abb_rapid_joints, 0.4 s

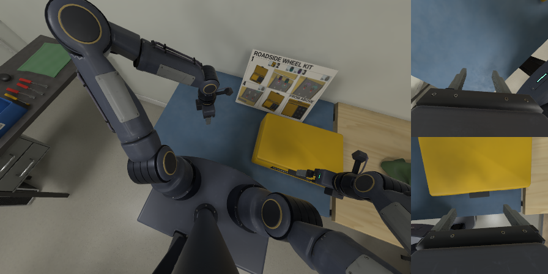R joints -7 -22 -37 144 -38 36 -5, 236 -339 226, 25 0 -97, 0 -100 0, 110. L joints 20 31 43 122 -51 55 -2, 364 141 196, 0 0 -100, -87 -50 0, 60. Torso joints 576. Base. Head 21 67. Camera 26 20 786, 37 14 -92, 35 -94 0
T_ROB_R: MoveAbsJ [-6.9,-21.7,-36.6,143.6,-38.5,36.4,-4.9], vmax, fine, tool0;
T_ROB_R: g_MoveTo 109.8;
T_ROB_L: MoveAbsJ [20.1,31.5,42.9,121.8,-51.2,55.2,-2.2], vmax, fine, tool0;
T_ROB_L: g_MoveTo 59.9;
Set_torso [576.5];
Set_base [0.0,0.0,0.0];
Set_head [20.6,66.9];

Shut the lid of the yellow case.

Stop;
